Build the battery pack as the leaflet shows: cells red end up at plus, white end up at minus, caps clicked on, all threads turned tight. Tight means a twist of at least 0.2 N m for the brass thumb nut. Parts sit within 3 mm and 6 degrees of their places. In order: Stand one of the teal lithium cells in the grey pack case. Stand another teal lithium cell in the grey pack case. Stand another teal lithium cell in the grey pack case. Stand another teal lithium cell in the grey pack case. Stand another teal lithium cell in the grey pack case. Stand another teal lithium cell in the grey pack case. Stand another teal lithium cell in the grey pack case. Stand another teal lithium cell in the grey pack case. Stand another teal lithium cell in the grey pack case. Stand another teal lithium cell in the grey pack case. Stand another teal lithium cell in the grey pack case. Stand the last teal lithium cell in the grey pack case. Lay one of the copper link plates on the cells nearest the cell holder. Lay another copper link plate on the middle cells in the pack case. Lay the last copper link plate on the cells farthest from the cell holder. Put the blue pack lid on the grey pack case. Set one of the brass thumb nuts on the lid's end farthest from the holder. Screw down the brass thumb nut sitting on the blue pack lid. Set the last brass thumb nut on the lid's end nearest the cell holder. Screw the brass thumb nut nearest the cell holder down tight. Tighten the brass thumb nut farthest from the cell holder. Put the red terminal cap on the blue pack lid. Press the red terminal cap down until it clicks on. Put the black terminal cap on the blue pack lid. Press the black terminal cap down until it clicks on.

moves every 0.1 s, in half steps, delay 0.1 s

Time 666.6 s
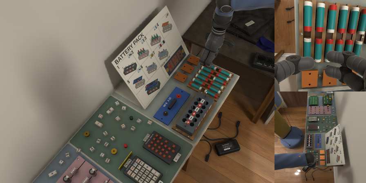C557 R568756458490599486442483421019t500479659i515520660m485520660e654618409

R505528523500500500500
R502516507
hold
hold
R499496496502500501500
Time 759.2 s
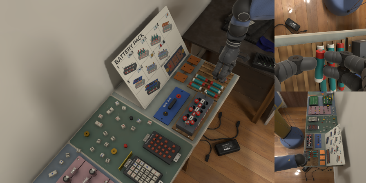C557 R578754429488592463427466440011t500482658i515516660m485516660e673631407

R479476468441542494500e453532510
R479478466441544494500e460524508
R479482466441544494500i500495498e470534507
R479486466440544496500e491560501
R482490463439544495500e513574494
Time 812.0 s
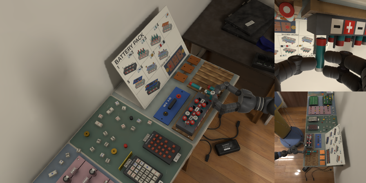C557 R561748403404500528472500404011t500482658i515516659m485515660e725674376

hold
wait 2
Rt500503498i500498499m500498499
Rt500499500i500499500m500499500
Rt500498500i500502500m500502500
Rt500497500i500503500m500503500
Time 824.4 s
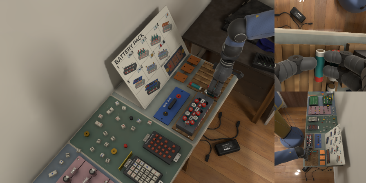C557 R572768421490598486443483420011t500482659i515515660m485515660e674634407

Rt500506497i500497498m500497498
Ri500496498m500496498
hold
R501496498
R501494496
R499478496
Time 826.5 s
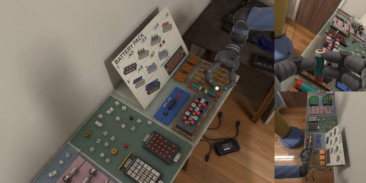C557 R565746410448533421415466541011t500482659i515516659m485515660e682661402

R494498479459532497500e576584453
R495500482461530498500e574586446
R495500484465528499500e571582443
R497500484467528498500e569578440
R495504484473522498500
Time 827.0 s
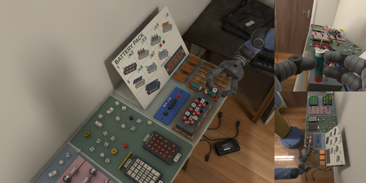C557 R563745405429508430430490570011t500482658i515516659m485515660e702681388

R492508485481518500500
R492508491489512501500
R497504495
hold
hold
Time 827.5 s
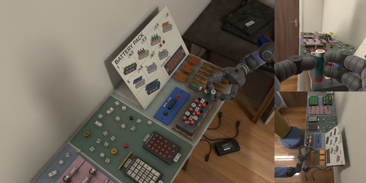C557 R562747404422500437437499578011t500482658i515516659m485515660e707689382

R499504496
R497510495t500507496i500495499m500496499
R497510495
R497506497
R499502497
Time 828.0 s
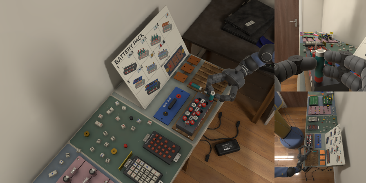C557 R562749403422500438438499578011t500483658i515516661m485516660e706691382

hold
hold
Rt500504498i500496498
Rt500501499i500499499m500499499
Rt500499500i500501500m500501500
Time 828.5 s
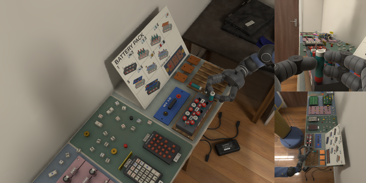C557 R562749403422500438438499578011t500483658i515516661m485516661e706691382

Rt500498500i500503500m500503500
Rt500496500i500504500m500504500
Rt500495500i500506500m500506500
Rt500496500m500504500
hold
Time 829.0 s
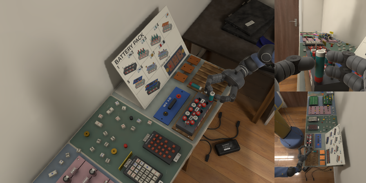C557 R562749403422500438438499578021t500478658i515522661m485521660e706691382

hold
Ri500500499
R501496498503498499500
R503494503508494501500
R506490508515488500500
R503490509523482499500e450442551
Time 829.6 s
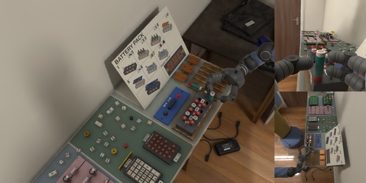C557 R563749405425503434434495575023t500477658i515522660m485522661e703686386

R499488508530476499500e434432556
R496488505534474500500e426426560
R496486505537470501500e416418559
R494486504544466501500e405418560
R492484504546464500500e408416552
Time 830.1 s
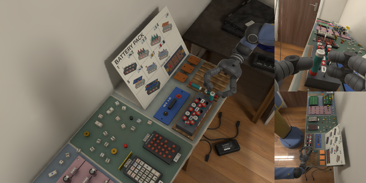C557 R563747407442526423419472552023t500477658i515522660m485522661e686668399

R494482500549460499500e412402545
R492482498551460499500
R491482495555458499500
R490484491559454500500
R491486489559452500500
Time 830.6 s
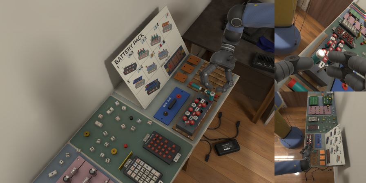C557 R562745407470563428410457500023t500477658i515522660m485522661e671643407

R492490485559454500500
R494492486561454501500
R495494484561454501500e483428501
R497498484559456500500e479436500
R497502484554460501500e492462499
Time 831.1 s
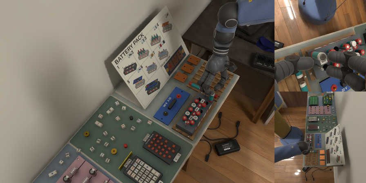C557 R562745405493593465423473442023t500477658i515522660m485522661e666623408

R498506487547464503500e498486499
R500512487539470502500
R501512492527480500500
R498516493515490500500
R497510495
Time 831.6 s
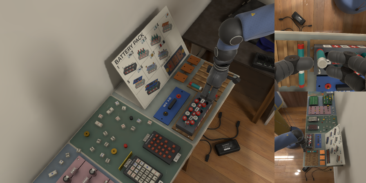C557 R562749403496600495441493420023t500477658i515522660m485522661e664620408

hold
hold
Rt500505500i500495500m500494499
hold
hold
Rt500503500i500495500m500495500
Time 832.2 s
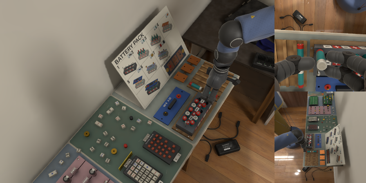C557 R562749403496600495441493420015t500481658i515518660m485517660e664620408

Rt500503500i500495500m500496500
Rt500503500i500495500m500496500
Rt500499500i500495500m500495500
Rt500500499i500499500m500499500
Rt500502498i500499499m500499499
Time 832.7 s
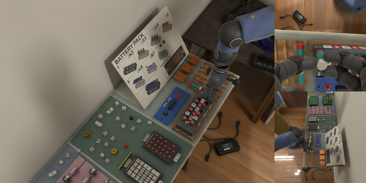C557 R562749403496600495441493420008t500482659i515513660m485512660e664620408

Rt500506497i500498498m500499498
Rt500506497i500497498m500497498
Rt500506498i500495498m500496498
hold
R499494497
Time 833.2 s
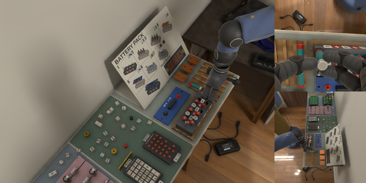C557 R562749403496600495441493420005t500485658i515513660m485512659e664620408

R499484497
R499462497i500494497
R497444495501502498500
R490438486500506500500e497470495
R477448474500514500500e494476498
